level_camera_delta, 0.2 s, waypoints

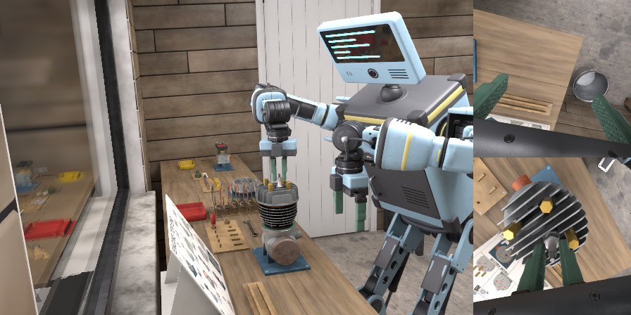R 114 379 1323, 0 100 -1, 98 0 -21, 19. L 260 408 1027, -1 100 1, 19 1 -98, 110. Base. Camera 672, -1 23 97, 100 6 0

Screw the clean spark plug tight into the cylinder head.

R500500500500500500481 L500500500 B500500500
